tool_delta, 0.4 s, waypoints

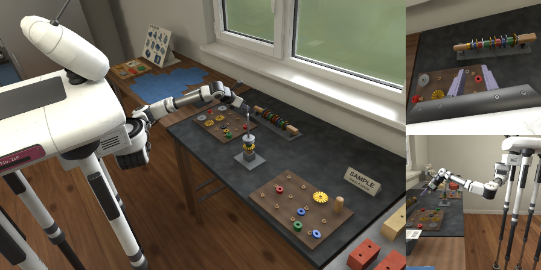R 113 753 1252, 56 71 43, 61 0 -80, 38. Base. Camera 902, -7 58 81, 99 13 0

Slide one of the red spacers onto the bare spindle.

R420502589500501499500 B500500500
